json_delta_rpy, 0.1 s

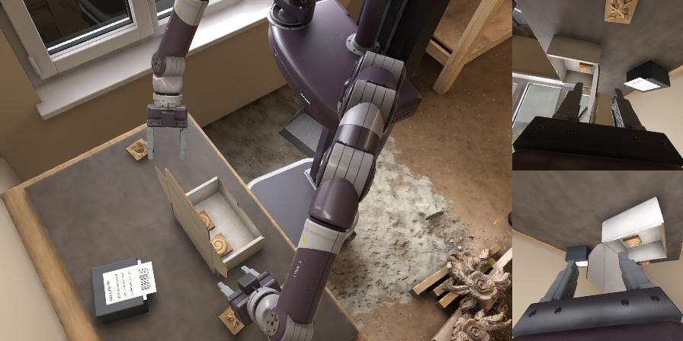R 521 29 189, 33 58 -74, -93 32 -16, 69. L 504 407 206, 12 -68 -72, 98 17 0, 50. Base. Camera 627 662 1115, -27 -45 -85, -90 44 4

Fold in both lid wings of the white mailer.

{"right": {"position": {"x": 8.7, "y": 0.7, "z": 1.9}, "rotation": {"roll": 0.9, "pitch": 1.9, "yaw": 4.9}}}
